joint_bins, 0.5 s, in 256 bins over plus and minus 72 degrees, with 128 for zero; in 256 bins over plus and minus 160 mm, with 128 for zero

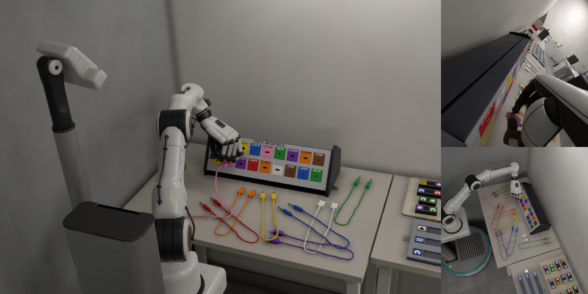R joints -19 53 54 -69 115 74, 712 104 84, -14 1 -99, -3 -100 -1, 5, tips 26 46 156, 25 81 159, 9 64 89, -15 61 79, -32 59 72. Torso joints 442. Base. Camera -923 -628 1178, 79 36 -50, 38 -92 -7

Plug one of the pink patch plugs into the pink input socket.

117 97 178 132 94 159 0 128 132 125 129 124 124 128 128 128 128 128 128 128 127 129 128 128 128 128
